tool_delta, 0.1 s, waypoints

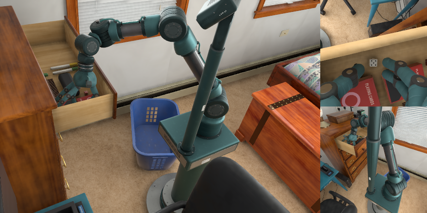R -202 885 904, -2 92 -39, -94 -15 -31, 27, tips 0 -24 145, 35 102 130, 12 21 147, -12 21 147, -35 102 130. Camera 1914, 9 68 72, 99 -13 0

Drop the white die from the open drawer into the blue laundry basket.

R500500499500499498501t500501500i500500500m500501500r500501500l500500500
